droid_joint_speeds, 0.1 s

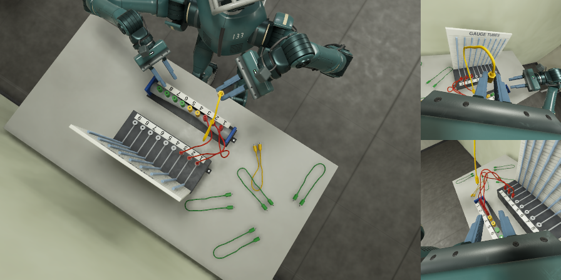R joints 128 57 -80 113 -62 66 12, 403 -112 328, 45 65 -61, 82 -57 0, 34. L joints 144 35 -85 71 -54 76 12, 449 93 518, 54 -66 -52, -71 -69 14, 15. Torso joints 195. Base. Camera 664 131 1187, -12 -4 -99, -32 95 0

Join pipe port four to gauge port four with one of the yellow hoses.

[0.00, -0.01, 0.00, 0.00, 0.00, 0.00, 0.00, 0.69, 0.00, -0.17, 0.17, -0.15, 0.05, 0.00, -0.36, 1.00, 0.000, 0.000, 0.000, 0.00]
